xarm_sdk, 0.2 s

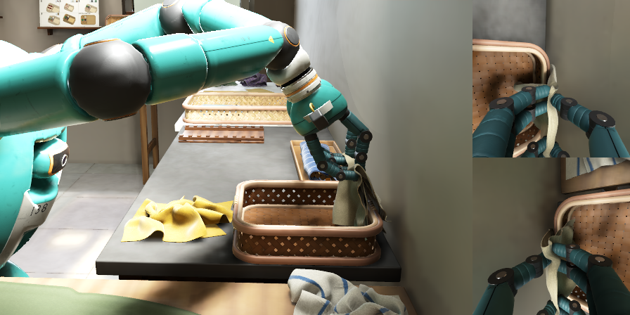R 711 -150 135, 56 -1 -83, -83 1 -56, 0, tips 0 -7 143, 12 7 145, -12 8 145. L 709 -61 134, 56 -1 -83, 83 -1 56, 0, tips 0 7 143, 12 -9 145, -12 -9 145. Base. Camera 554 -991 391, -4 96 -27, 100 4 0
right.set_servo_cartesian([710.7, -149.6, 135.0, -145.8, -0.3, -90.7])
right.set_gripper_position(0)
right.move_thumb(0.0, -6.6, 143.0)
right.move_index(11.5, 7.5, 144.9)
right.move_middle(-11.5, 7.9, 144.8)
left.set_servo_cartesian([708.7, -60.6, 133.9, 145.8, 0.1, 89.3])
left.set_gripper_position(0)
left.move_thumb(0.0, 7.4, 143.2)
left.move_index(11.5, -8.8, 145.3)
left.move_middle(-11.5, -8.8, 145.0)
base.move(0.0, 0.0, 0.0)

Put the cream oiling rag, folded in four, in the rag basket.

right.set_servo_cartesian([708.8, -151.7, 135.0, -145.8, -0.3, -90.8])
right.move_thumb(0.0, 4.1, 137.8)
right.move_index(11.5, -1.6, 140.8)
right.move_middle(-11.5, -1.3, 140.8)
left.set_servo_cartesian([706.7, -60.7, 133.9, 145.8, 0.0, 89.4])
left.move_thumb(0.0, -4.6, 137.2)
left.move_index(11.5, 1.2, 141.1)
left.move_middle(-11.5, 0.4, 140.8)
base.move(0.0, -0.1, 0.0)
